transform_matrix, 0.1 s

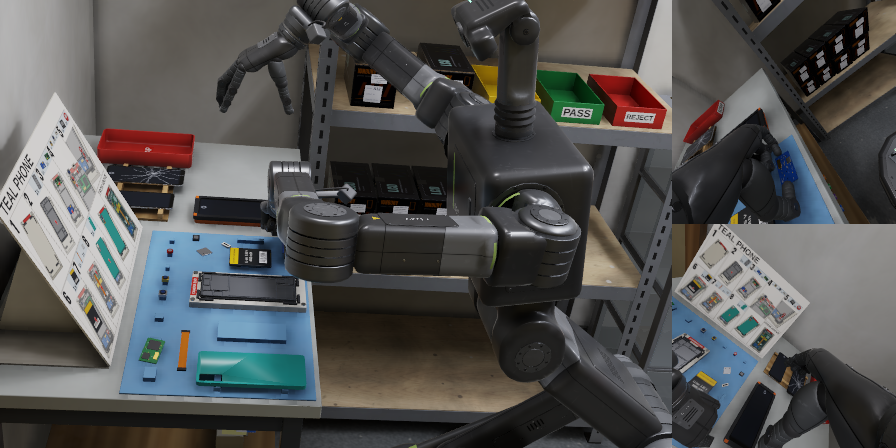R 451 -225 253, 0 0 -100, 100 0 0, 96, tips 15 -12 123, 21 106 124, 4 106 125, -13 107 122, -28 104 102. L 380 -143 2, 0 0 -100, 4 100 0, 24, tips 16 -20 107, 16 -74 107, 6 -44 70, -10 -40 62, -21 -39 56. Base. Camera 548 1324 886, -15 -86 -48, -99 11 11
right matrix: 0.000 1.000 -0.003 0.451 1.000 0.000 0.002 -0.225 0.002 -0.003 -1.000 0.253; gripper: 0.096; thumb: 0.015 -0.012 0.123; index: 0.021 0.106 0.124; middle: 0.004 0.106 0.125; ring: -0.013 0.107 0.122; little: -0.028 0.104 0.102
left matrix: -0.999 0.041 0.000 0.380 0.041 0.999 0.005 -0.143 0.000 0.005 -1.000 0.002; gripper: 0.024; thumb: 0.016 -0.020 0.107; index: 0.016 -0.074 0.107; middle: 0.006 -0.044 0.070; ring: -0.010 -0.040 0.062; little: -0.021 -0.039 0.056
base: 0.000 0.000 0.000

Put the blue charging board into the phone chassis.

right matrix: 0.000 1.000 -0.004 0.451 1.000 0.000 0.002 -0.225 0.002 -0.004 -1.000 0.253
left matrix: -0.999 0.041 0.001 0.380 0.041 0.999 0.004 -0.135 -0.001 0.005 -1.000 0.020; gripper: 0.009; thumb: 0.016 -0.024 0.105; index: 0.017 -0.069 0.106; middle: 0.006 -0.044 0.067; ring: -0.010 -0.040 0.059; little: -0.020 -0.039 0.054
